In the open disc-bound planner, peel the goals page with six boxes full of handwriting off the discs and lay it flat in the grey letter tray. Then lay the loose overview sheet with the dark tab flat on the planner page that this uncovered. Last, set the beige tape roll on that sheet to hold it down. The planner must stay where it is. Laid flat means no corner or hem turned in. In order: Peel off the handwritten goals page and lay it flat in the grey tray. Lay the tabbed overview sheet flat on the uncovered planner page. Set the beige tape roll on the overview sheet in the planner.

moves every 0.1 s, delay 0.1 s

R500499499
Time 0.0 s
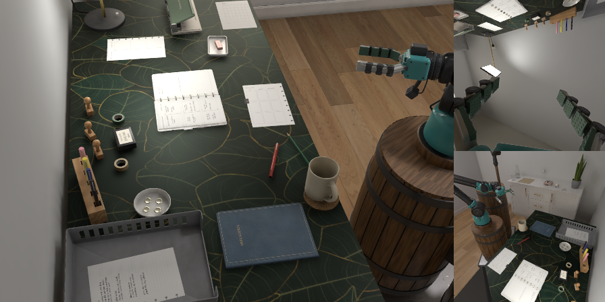C545 R586675507404507527472471408116

R499500501499501499500
R497503503498502498494
R493507506495503497500
R489511509491505494489
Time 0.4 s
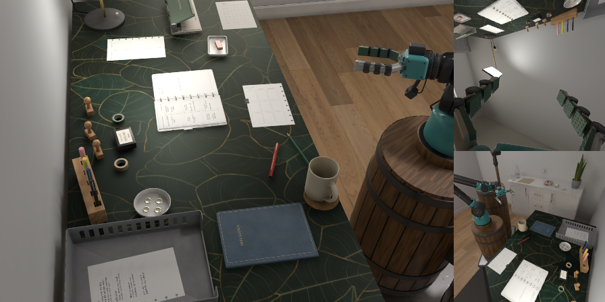C545 R585676509405511529469468410116

R487514513488507492500
R485515515487508491484
R485516515487508491500
R485516514486508492492
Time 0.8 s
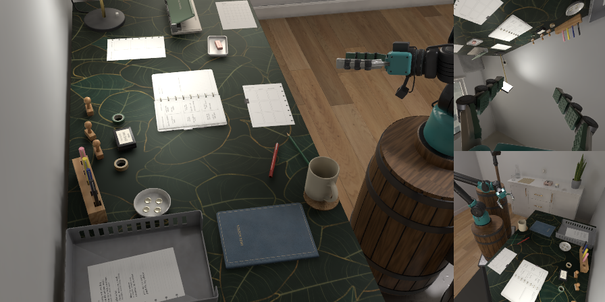C545 R579682514410526535457458420100

R486516514485509493500
R486516514485509493495
R486516514485508493500
R486516514486509494495
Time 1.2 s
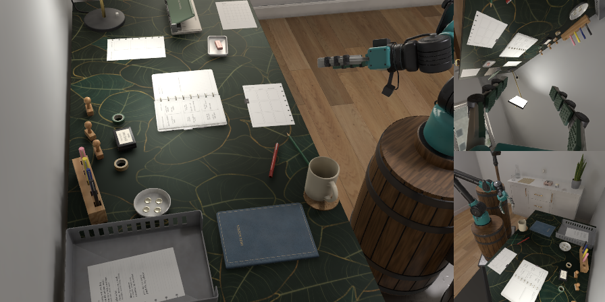C545 R572691522419545538441446439091

R487515513486509495500
R487515512485509495495
R487515513485509495500
R486515513485509496495
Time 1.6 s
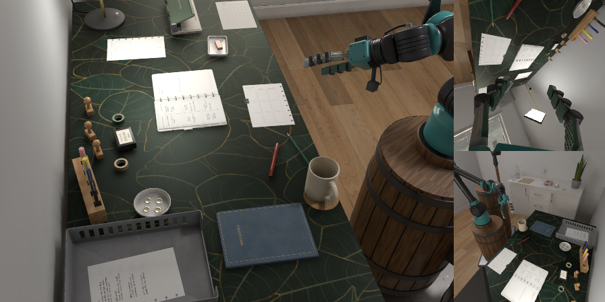C545 R566698527428559537430440461081

R486515513485510496500
R486515513485510497495
R486514512485510497500
R486514513485510498495
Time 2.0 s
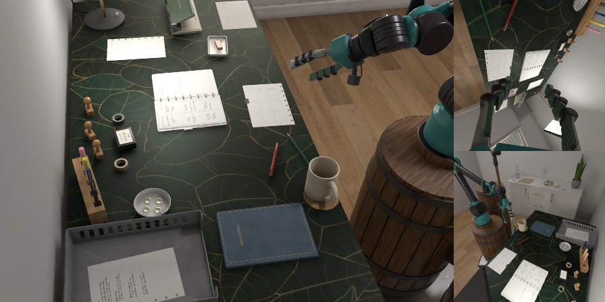C545 R559705533437570532423437487071

R486514513485510498500
R486514513485510499495
R485514513485510499500
R485514514485510499495
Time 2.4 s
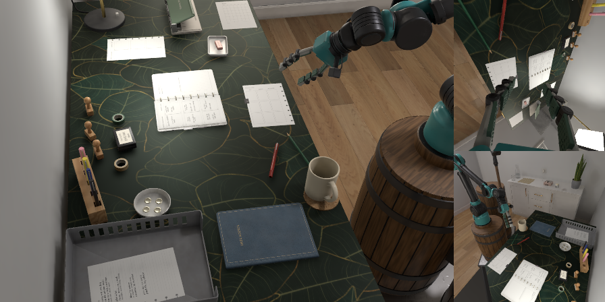C545 R553712539442578524422438513062

R485514515485510500500
R485514515485510501496
R485514516485511501500
R485513516485511500495
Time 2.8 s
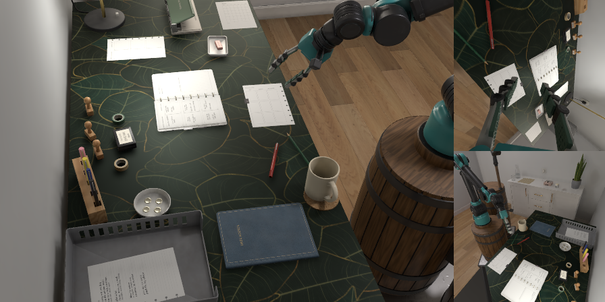C545 R546719546444582514427444539053

R485513517486510501500
R485513518486510502496
R485514518485511502500
R485513519485511502495
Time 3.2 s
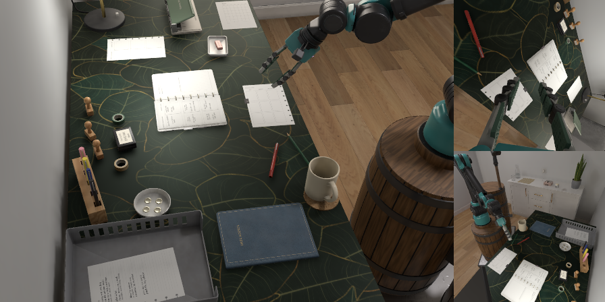C545 R539725554444583504436454561044

R485513520486511502500
R486513521486511503496
R486513521486511503500
R486513523486511503495
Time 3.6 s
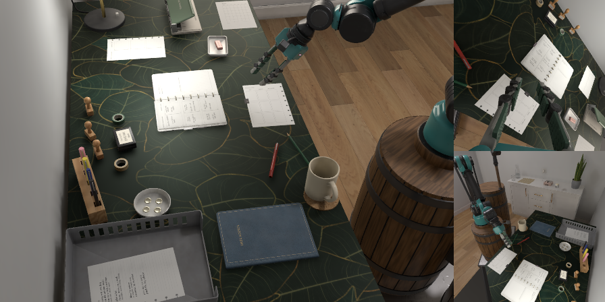C545 R532731563440580496450467580035

R485514521486511504500
R485515518486511504500
R483519512487511504500
R479524506487511505500
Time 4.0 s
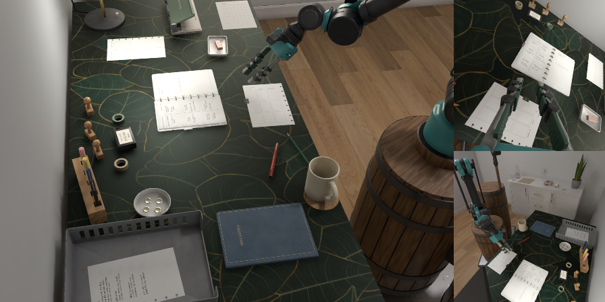C545 R525739571434575489466483592030

R477526501487510505500
R477525498488509504500
R482520497491507503500
R489513497494505502500
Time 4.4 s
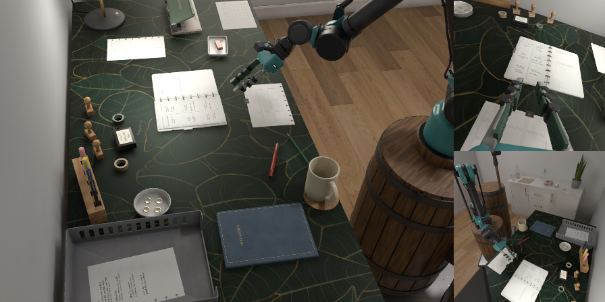C545 R515750571428568486479498598030

R496506498497503501500
hold
R501498500
hold
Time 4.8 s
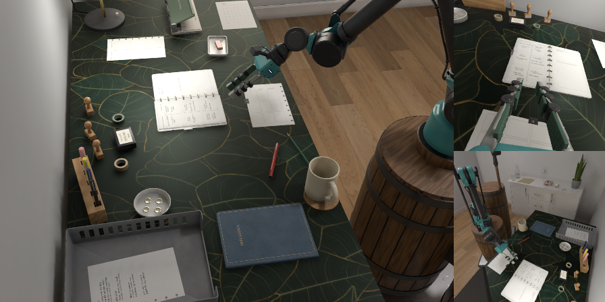C545 R514752570427567486482500598030

hold
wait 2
R501497500
hold
hold
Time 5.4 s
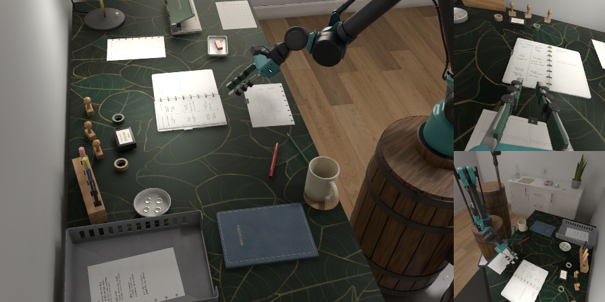C545 R514752570427567486482500598030

hold
R498503499
R494508498
R488515496
R484521495
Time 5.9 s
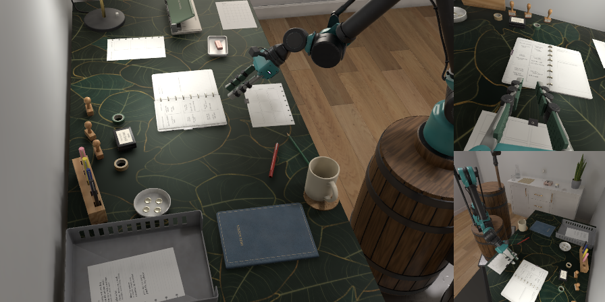C545 R512755570427567487482500598030

R485521496
R488517497
R493513498
R497510499
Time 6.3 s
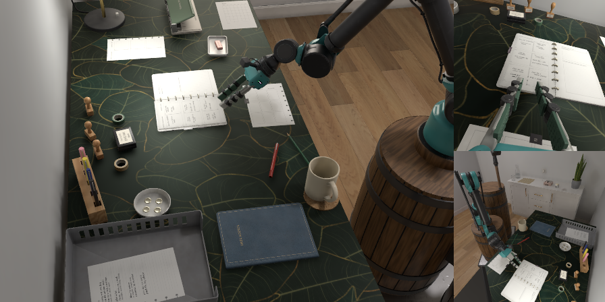C545 R506764568427567487482500598030

R499507500
R500506500
hold
R500504500500500499490
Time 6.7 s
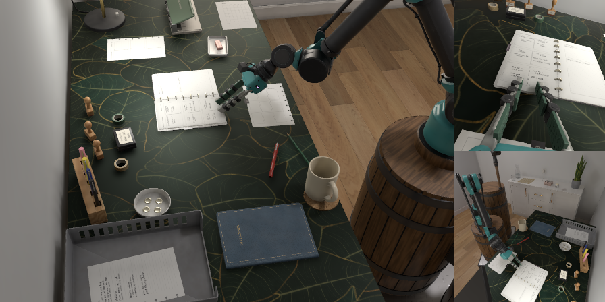C545 R505766568426566487482500598030

R500504500500500499490
R500504499500500499490
hold
hold
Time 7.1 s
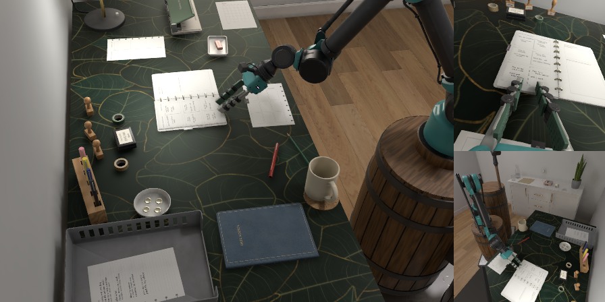C545 R505766568426566487482500598029

hold
R501503499
hold
R501503500500500498492
R501503501
R500503502500500499490
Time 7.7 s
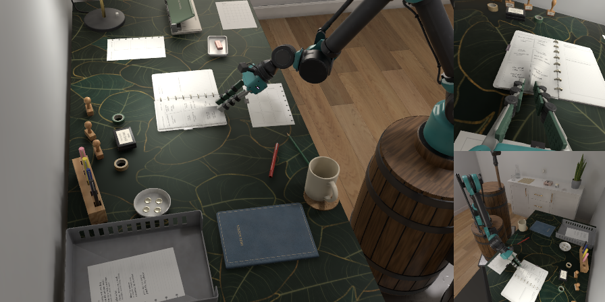C545 R505766569426566487482499598020

R500503504
R500503504500500499492
R500503504500500498495
R501503505
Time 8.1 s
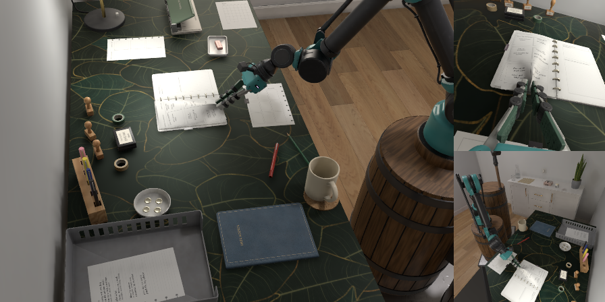C545 R504766570426566487482500598006

R501503505
R501502504500500499500
hold
hold
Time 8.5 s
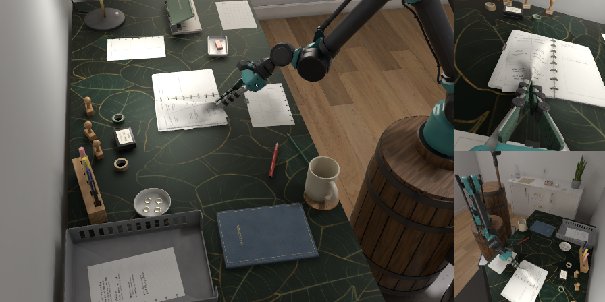C545 R504766571426566486482500598003

hold
R500497503
R500491504
R500485506
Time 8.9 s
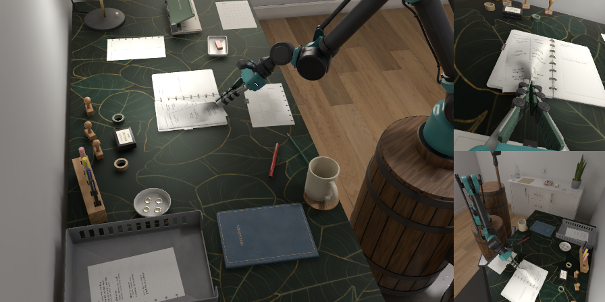C545 R504765572427567486482500598002

R499481508500500500495
R498481510
R497483512
R496484513
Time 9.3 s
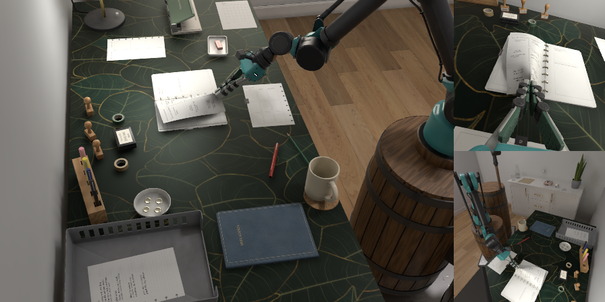C545 R503758577427567486482500598001

R496485512
R495486510
R494486508
R494486507
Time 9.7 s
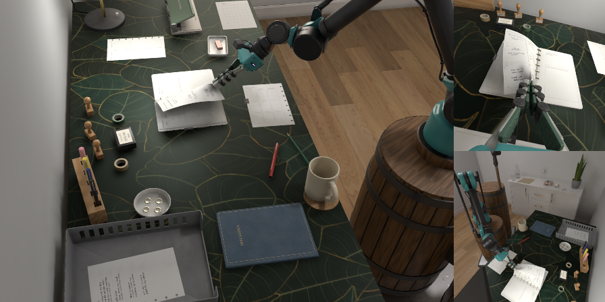C545 R501752581427567486482500598001

R494486506
R494485504
R494484503
R494484501
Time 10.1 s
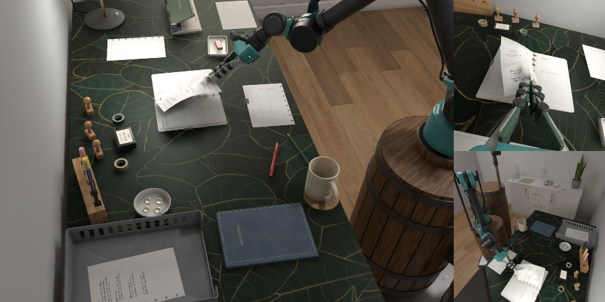C545 R498747583427567486482500598001

R495484500
R494484499
R494485498
R494484498
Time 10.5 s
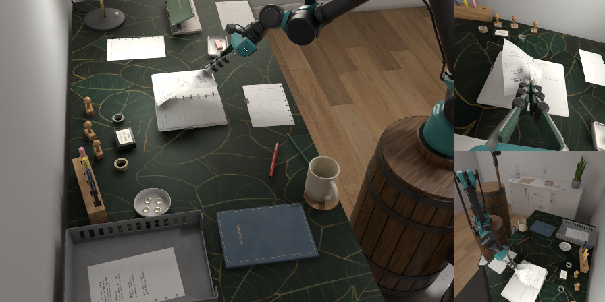C545 R494741583427567486482500598001

R495484498
R494483497
R493480496
R492474495
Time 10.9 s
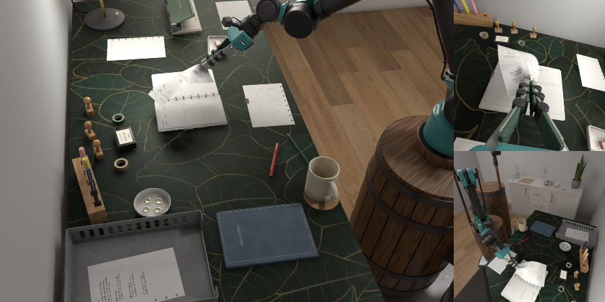C545 R491734582427567486482500598001

R491470494
R492474495
R495481496
R498490498
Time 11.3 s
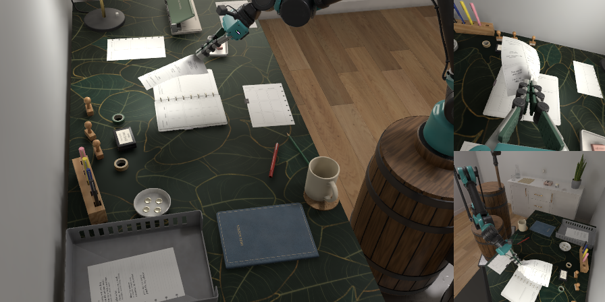C545 R488723580427567486482500598001

hold
hold
R501498500
hold
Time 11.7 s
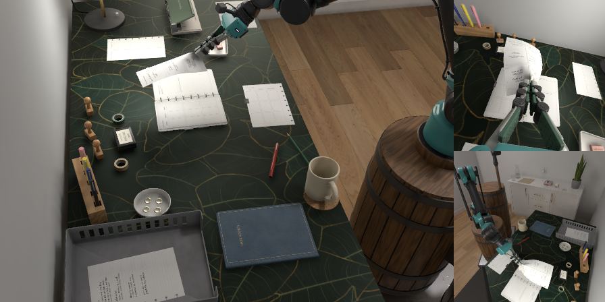C545 R487723580427567486482500598001

hold
hold
hold
hold
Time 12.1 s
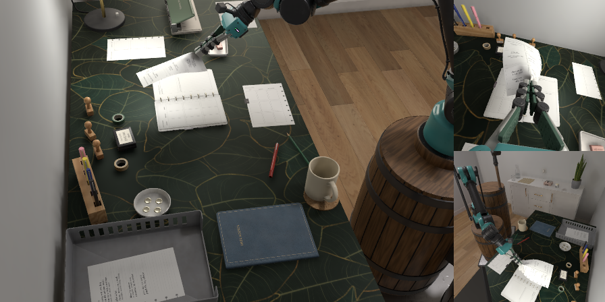C545 R487723580427567486482500598001

hold
hold
R501497493
R500495485
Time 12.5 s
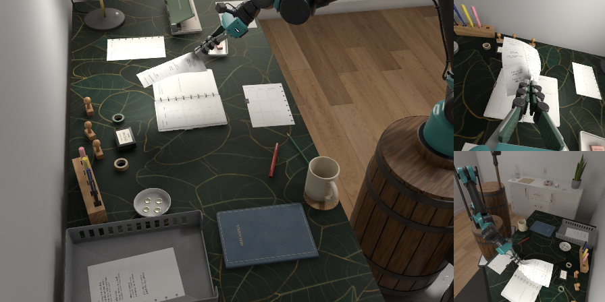C545 R487723579427567486482500598001

R499492472
R497489460500501500500
R496487451
R497486447500501500500
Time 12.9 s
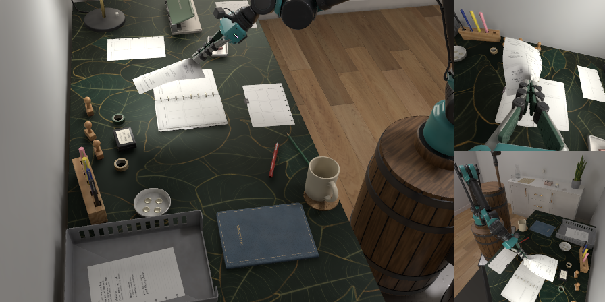C545 R486719563427567487483500599001

R497485446500502501500
R497485446
R496485447
R496486447500501500500
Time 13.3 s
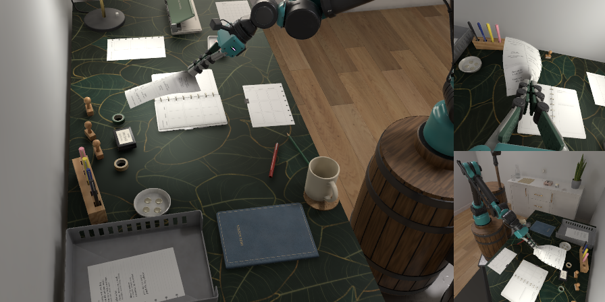C545 R484714542426567489485500599001

R497486446
R497485446499501501500
R497486447499501501500
R496486447500501501500
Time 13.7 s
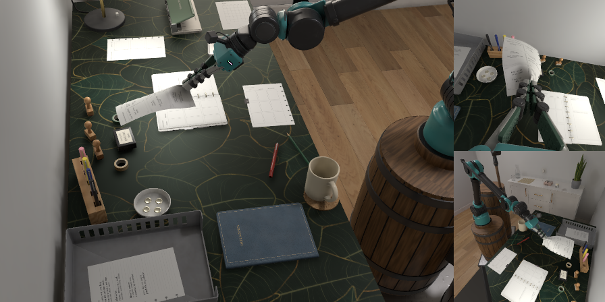C545 R481708516426566491487500599001

R496486446500501500500
R497487446499501500500
R497489446499501501500
R496491446500501501500
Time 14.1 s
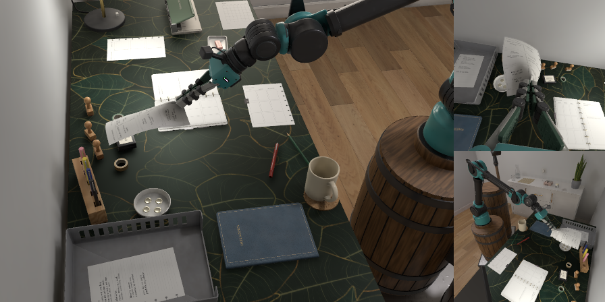C545 R479703495426567492489500599001

R496494446500501501500
R497496445
R497499445499501500500
R497501446
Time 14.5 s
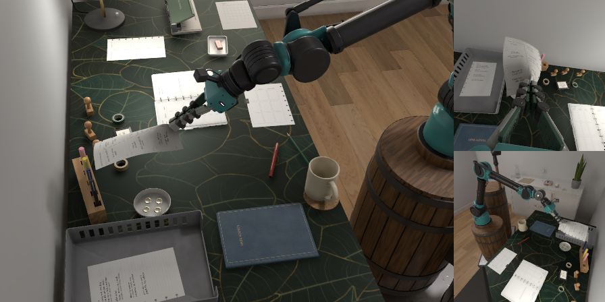C545 R477702471425566493491500600001

R496503446500501501500
R496505446500501501500
R497507446
R497509447500501500500
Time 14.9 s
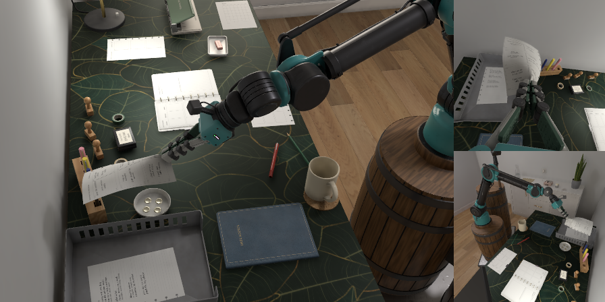C545 R475704448425566495493500600001

R498516452
R500525459499501501500
R502533472
R504538484
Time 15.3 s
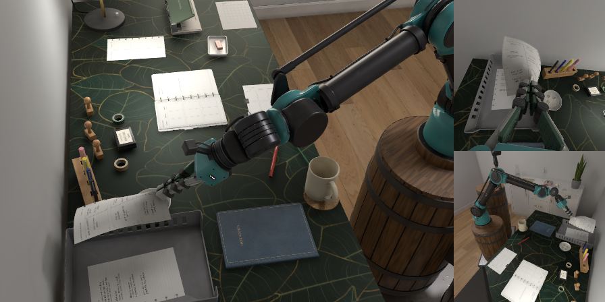C545 R474716427424565496495500600001

R506541493500500500500
R506543498
R506543500500500500500
R506543501
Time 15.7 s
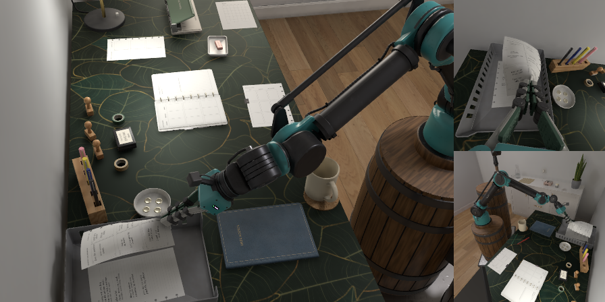C545 R475733425424565496495500600001

R507543500500500500500
R507541498
R508536494
R509530491
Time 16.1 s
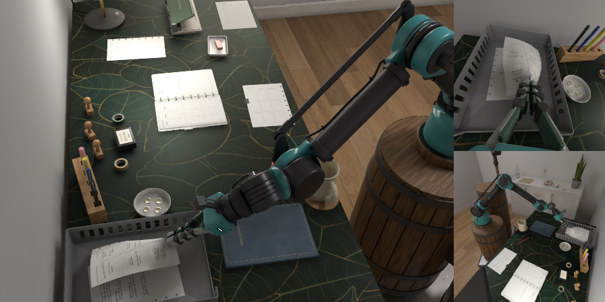C545 R478753424423564496494500600001

R509525488
R508521487
R506516490
R505513495500500500500
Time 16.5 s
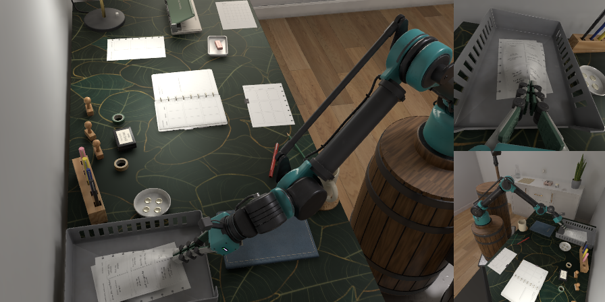C545 R481764419424564496495500600001

R503510498
R502508499
R501505500
hold
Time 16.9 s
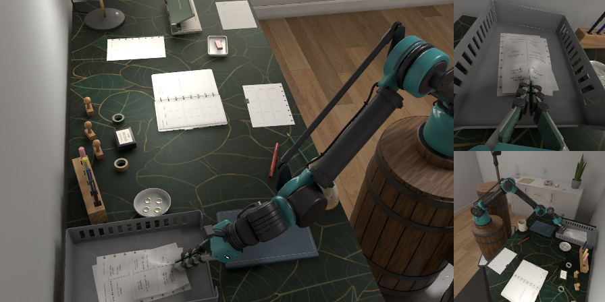C545 R482767418423564496494500600001

hold
R501500500500500499516
R502499500500500499533
hold
hold
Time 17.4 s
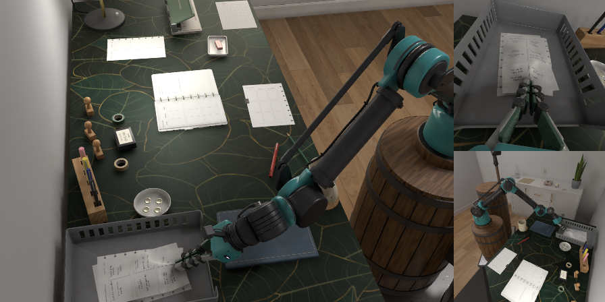C545 R482767418424564496494500600001

hold
hold
hold
hold
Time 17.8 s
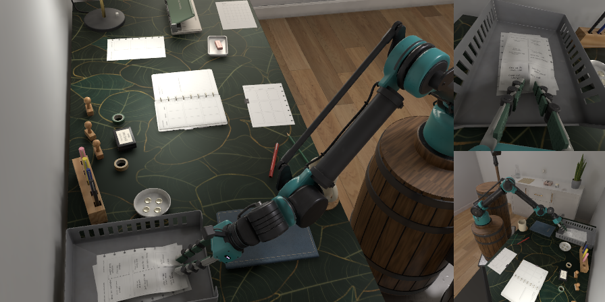C545 R482767418424565496494500600033

hold
R501498501
R501492501
R500485501
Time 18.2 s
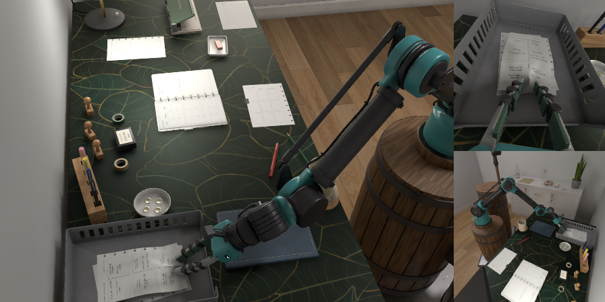C545 R482766418424565496494500600034

R500479501
R501476500
R502483500
R501493500
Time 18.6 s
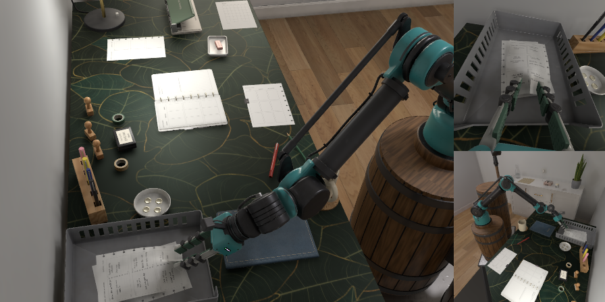C545 R482759418424565496494500600034

hold
R501499500500500501466
R501498500
hold
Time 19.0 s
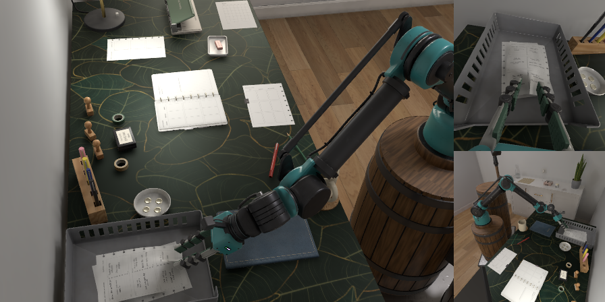C545 R482759418424564496494500600033

hold
hold
hold
R501499501
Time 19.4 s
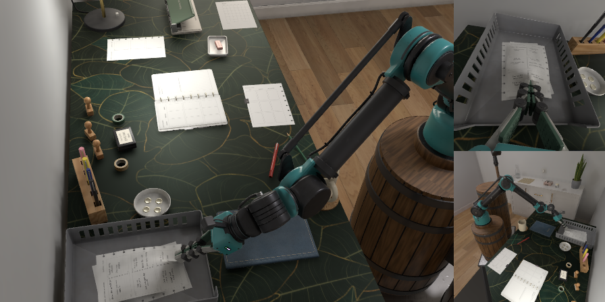C545 R482758418424564496494500600000

R501504501
R501510500
R501513500
R501514500
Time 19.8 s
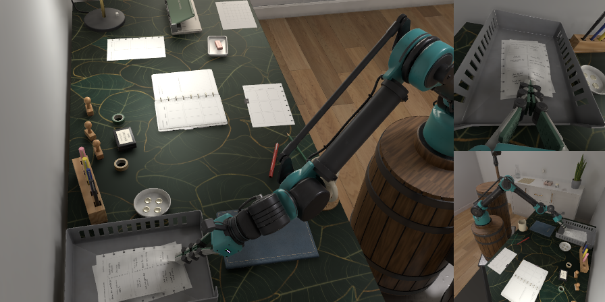C545 R482762418424564496494500600000

R501512500
R501509500
R501505500
R501503500
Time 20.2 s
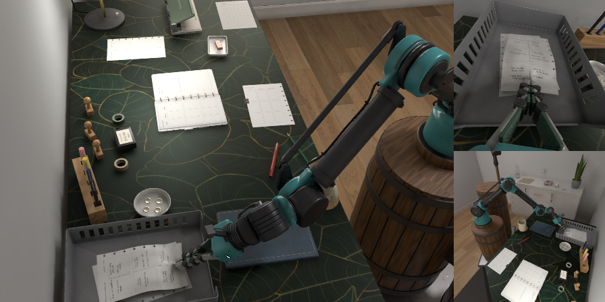C545 R482767418423564496494500600000

hold
hold
hold
hold
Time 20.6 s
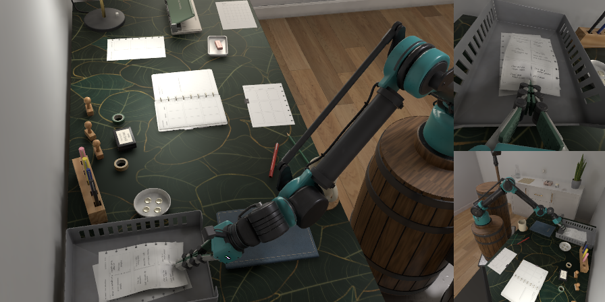C545 R482768418423564496494500600000

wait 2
R501493501
R502485501
R504472502500501500500
R507461504500502500500
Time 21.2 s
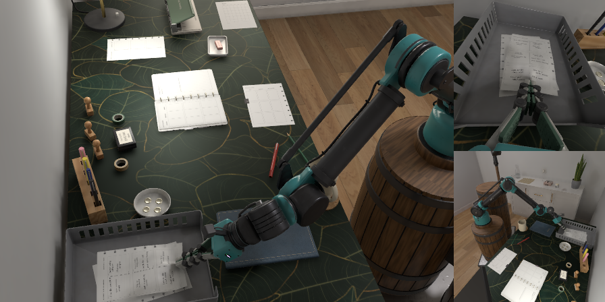C545 R483765418424564496494500600000

R511453508500504500500
R515450513500507500500
R520456523500510500500
R522467533500513500510
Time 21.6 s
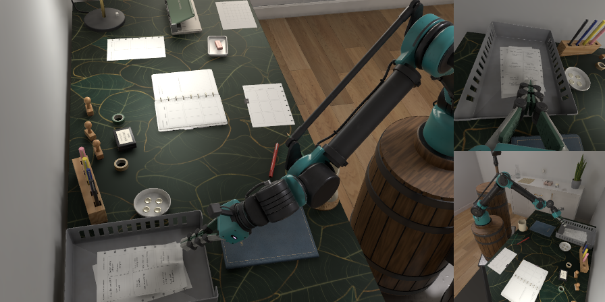C545 R487747422424565501501500600000

R523481543500516500507
R524492548500517500508
R524498551500517500500
R524499552500517499510
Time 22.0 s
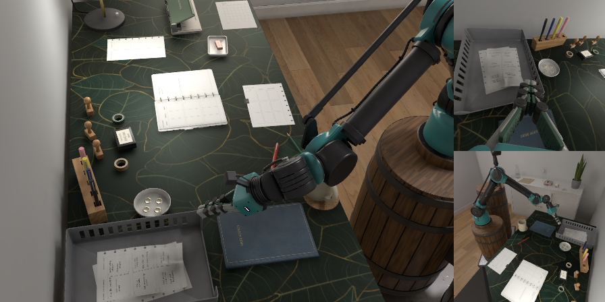C545 R497738439426565517522500598000

R523499553500517499500
R524499552500517499500
R524500552500518499500
R524501552500518499504
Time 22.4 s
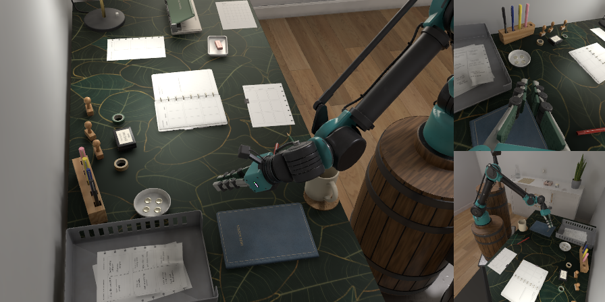C545 R507737461433566533545501589010

R524502552500517499500
R524503551500517499500
R524504552500517499503
R524505551500517499505
